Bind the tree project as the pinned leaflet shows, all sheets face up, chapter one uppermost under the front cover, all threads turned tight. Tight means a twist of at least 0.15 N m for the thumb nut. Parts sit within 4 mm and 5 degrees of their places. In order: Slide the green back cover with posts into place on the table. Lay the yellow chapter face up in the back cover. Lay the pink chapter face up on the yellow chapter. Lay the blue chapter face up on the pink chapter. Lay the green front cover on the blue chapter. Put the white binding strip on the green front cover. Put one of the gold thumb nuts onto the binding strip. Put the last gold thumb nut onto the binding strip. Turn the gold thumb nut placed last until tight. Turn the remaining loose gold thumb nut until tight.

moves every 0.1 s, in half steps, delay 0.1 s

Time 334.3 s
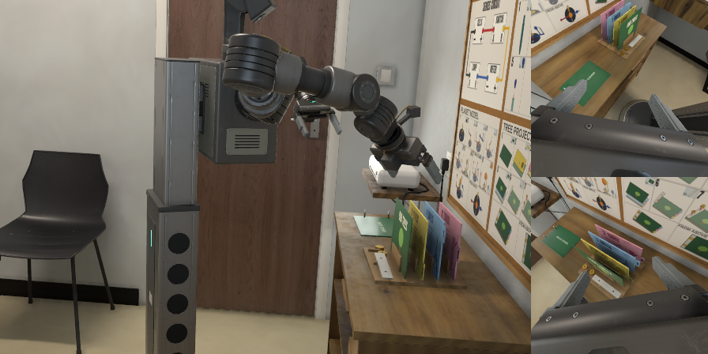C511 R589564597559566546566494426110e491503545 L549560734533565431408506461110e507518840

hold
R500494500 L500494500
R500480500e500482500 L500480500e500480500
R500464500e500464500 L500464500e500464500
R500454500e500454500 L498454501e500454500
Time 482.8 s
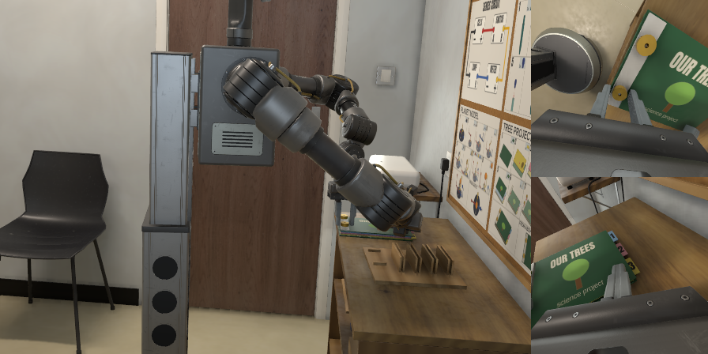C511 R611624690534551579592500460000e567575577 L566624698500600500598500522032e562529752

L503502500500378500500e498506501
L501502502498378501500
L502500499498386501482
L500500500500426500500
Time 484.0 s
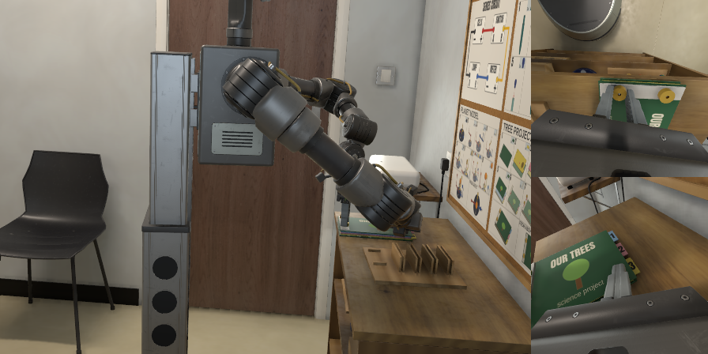C511 R611624690534551579592500460000e567575577 L566624698500600500529500596022e561532753

L503502500501620502500
L503502500501622502500
L503502500500622500500
L502502499500622500500e505488496
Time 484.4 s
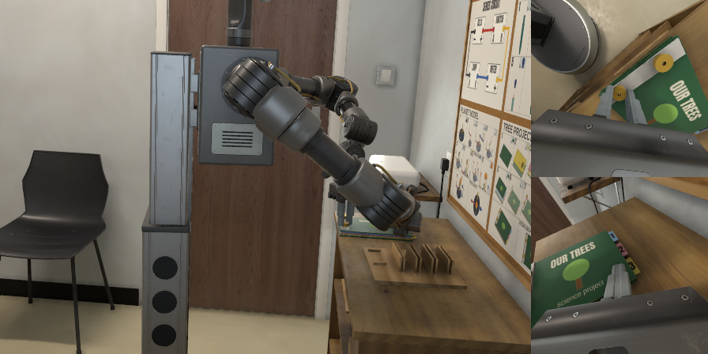C511 R611624690534551579592500460000e567575577 L566624698500600501590500545022e562530752

L502502499500624500500
L502502499500624500500
L500502500500622500500e503490498
L500502500500624500500
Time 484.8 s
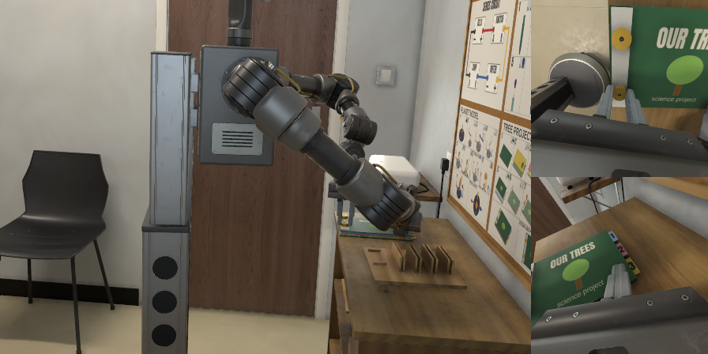C511 R611624690534551579592500460000e567575577 L566624698500600500592500462022e563528751

L500502500500624500500
L500502500500624500500e504490495
L500502500500624500500
L500502500500622500500
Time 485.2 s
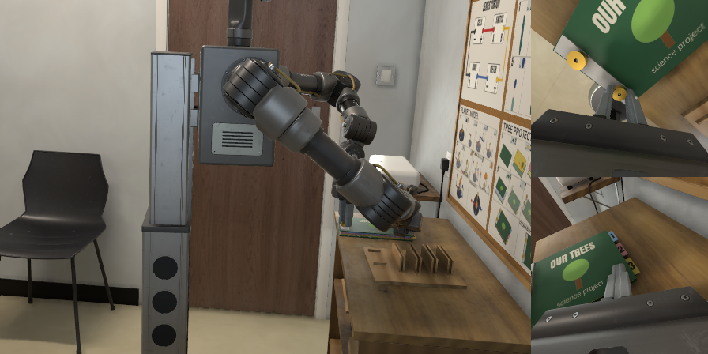C511 R611624690534551579592500460000e567575577 L566624698500600500531500405022e563526751

L500502500500622500500e505484494
L500502500500622500500
L500502500500622500500
L501502502500622500500
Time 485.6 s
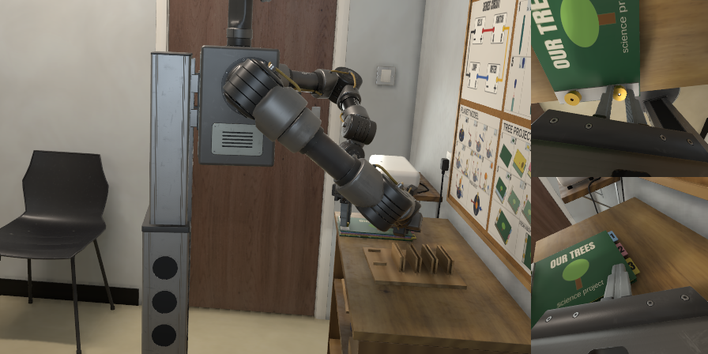C511 R611624690534551579592500460000e567575577 L566624698500600500449500414022e564523750

L501502502500622500500
L501502502500624500500e505486489
L501502502500624500500
L501502502500624500500
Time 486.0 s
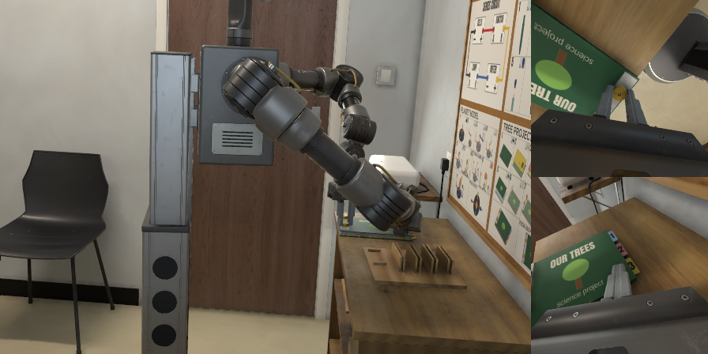C511 R611624690534551579592500460000e567575577 L566624698500600499402500483022e565521749

R500516497 L501502502500622500500
L501502502500622500500
L501502502500622500500e507484490
L501502502500616500510
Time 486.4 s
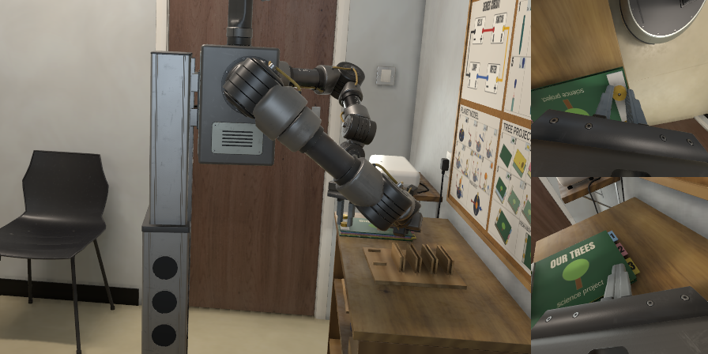C511 R611624690534551579592500460000e567575577 L566624698500600500422500563022e566519747

L501502502500578500500
hold
hold
L503500500500492500500
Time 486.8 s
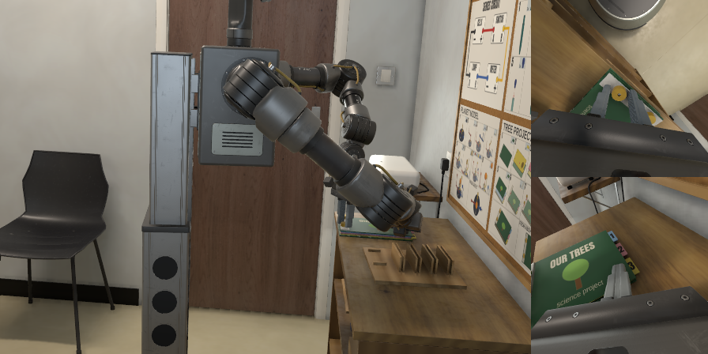C511 R611624690534551579592500460000e567575577 L566624698499600500457500590032e566517746

L503500500500452500500
L503502500500408500500
L501502502500384500500e496510505
L501502502500378500500
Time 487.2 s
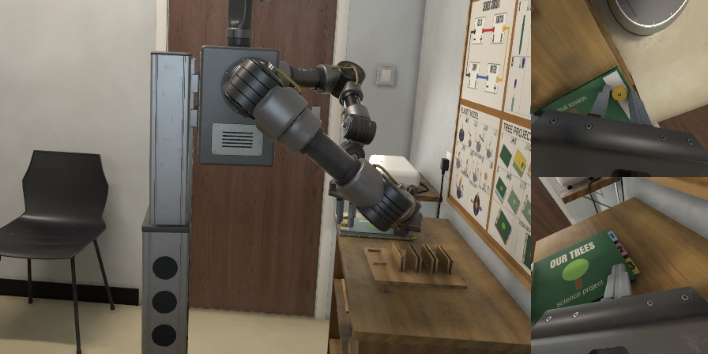C511 R611624690534551579592500460000e567575577 L566624698500600500424500565032e566518747

L501500502500378500500
L502500499500376500500
L502502499500376500500
R499514498 L502502499500378500500e498510507
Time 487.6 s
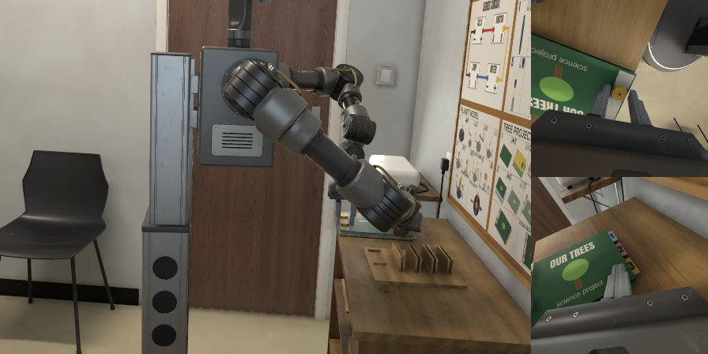C511 R611624690535551578592500460000e567576577 L566624698500600500401500485032e565520748

L501502502500378500500
L503500500500378500500
L501502502500376500500e497510502
L501502502500378500500
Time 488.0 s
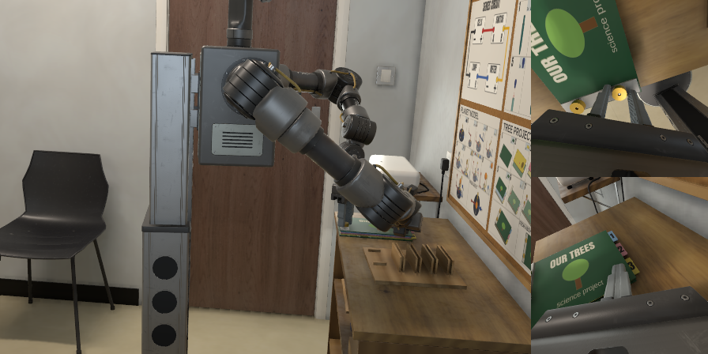C511 R611624690534552578592500460000e567575577 L566624698500600500446500416032e564523750

L501502502500376500500
L502500499500378500500
L501500502501378502500e498510501
L502500499500378500500
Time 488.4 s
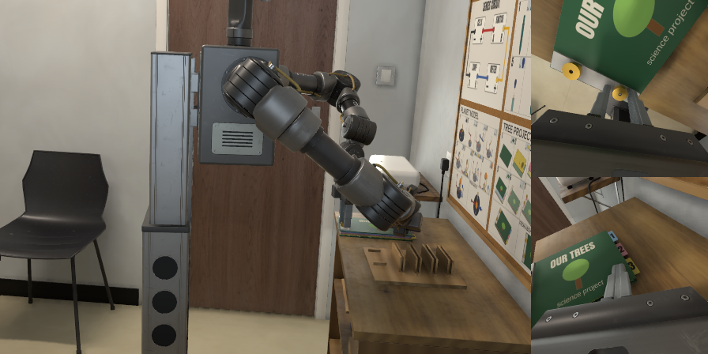C511 R611624690534552578592500460000e567575577 L566624698500600500528500404032e563525751

L501502502500376500500e499506498
L502502499500378500500
L503500500500378500500
L500500500500376500500
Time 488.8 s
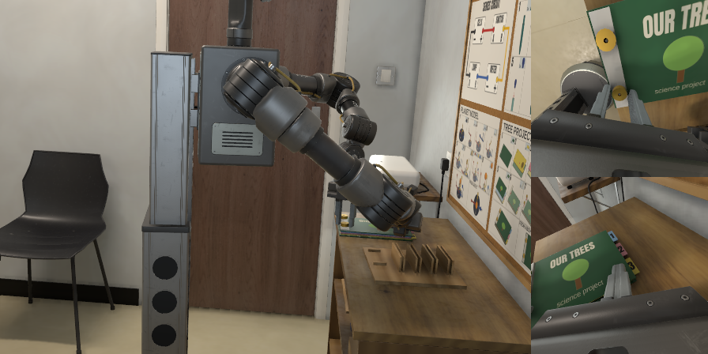C511 R611624690534552578592500460000e567575577 L566624698500600500591500458032e563527751

L501502502500376500500
L501502502500378500500e496508505
L501502502500378500500
L500500500500378500500
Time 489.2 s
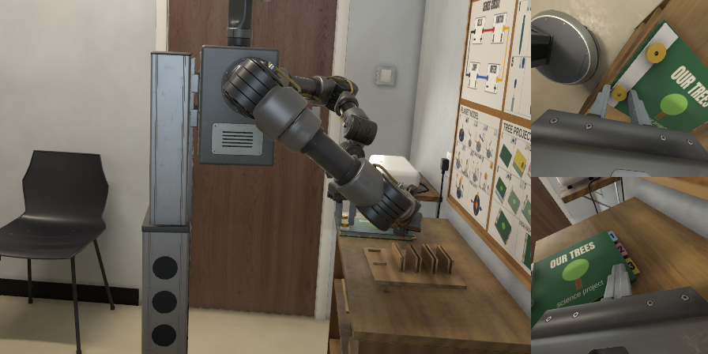C511 R611624690534552578592500460000e567575577 L566624698500600500591500542032e562530752

L502502499500376500500
L503500500500386500482e498504504
L501502502498426501500
L500500500498470501500
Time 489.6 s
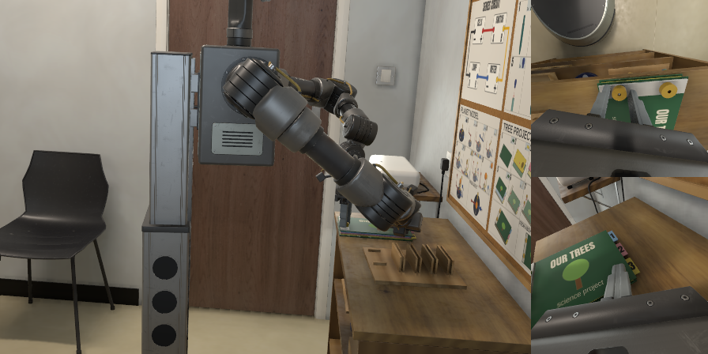C511 R611624690534552578592500460000e567575577 L566624698500600500533500595032e561532753

L500502500500494500500
hold
hold
L502500499500500500492
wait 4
L502500499500548500500
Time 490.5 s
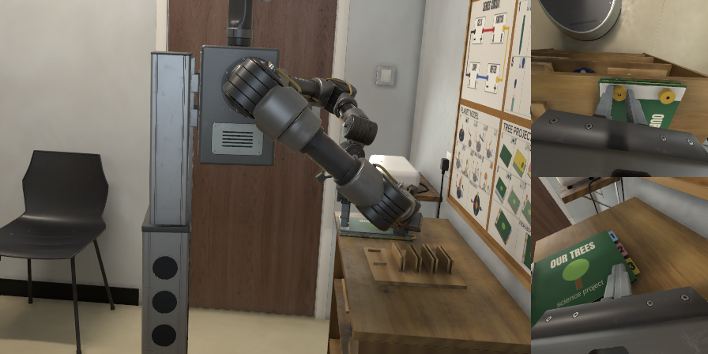C511 R611624690534552578592500460000e567575577 L566624698500600500526500597022e561532753

L502502499500596500500
L502502499500620500500
L502500499500622500500e507484492
L500500500500624500500
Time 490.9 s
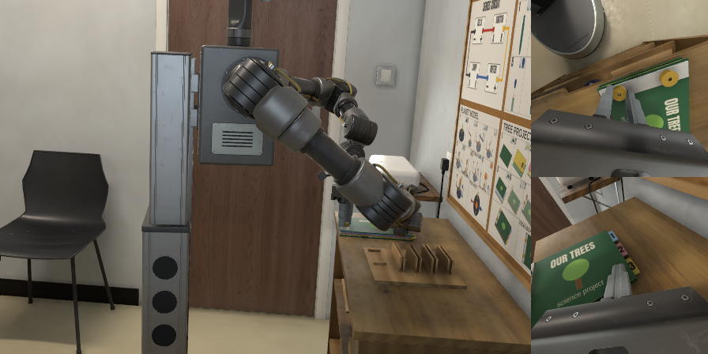C511 R611624690534552578592500460000e567575577 L566624698500600500571500571022e561531753

L500502500500624500500
L500500500500624500500
L500500500500622500500e506488491
L500500500500622500500
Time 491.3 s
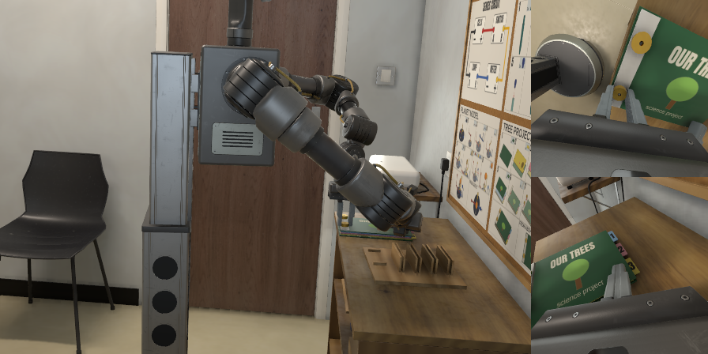C511 R611624690534552578592500460000e567575577 L566624698500600500600500492022e562529752

L500500500500624500500
L500500500500624500500
L500500500500622500500e506486491
L500500500500622500500
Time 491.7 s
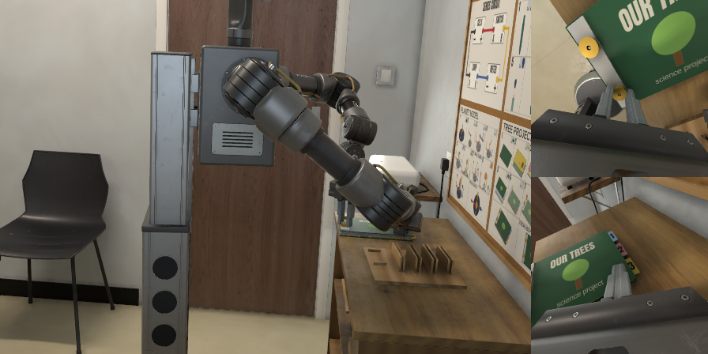C511 R611624690534552578592500460000e567575577 L566625698500600500559500419022e563527751

L500500500500622500500
L500500500500622500500e504488495
L501500502500624500500
L501500502500622500500
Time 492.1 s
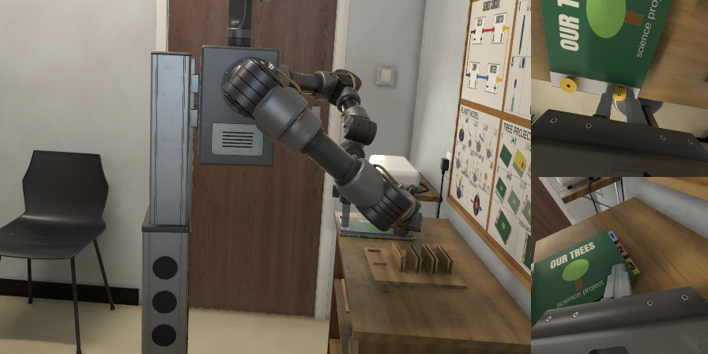C511 R611624690534552578592500460000e567575577 L566625698500600500478500402022e564524750

L501500502500622500500e504486495
L501500502500622500500
L501500502500624500500
L501500502500622500500e504488495
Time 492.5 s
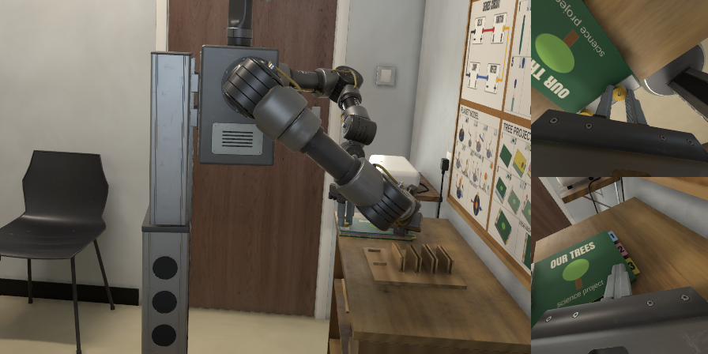C511 R611624690534552578592500460000e567575577 L566625698500600500412500453022e565521749

L501500502500624500500
Re500500503 L501502502500624500500e506484491
R500516497 L501502502500622500500
L501502502500624500500
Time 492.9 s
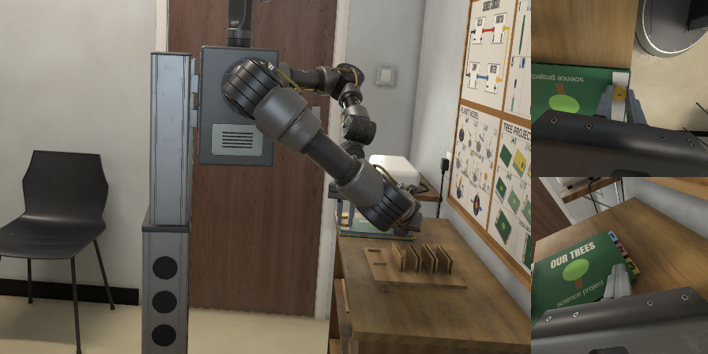C511 R611624690534552578592500460000e567575577 L566625698500600500406500535022e566519747

L501500502500616500510
L501500502500576500500
L501500502500532500500
hold
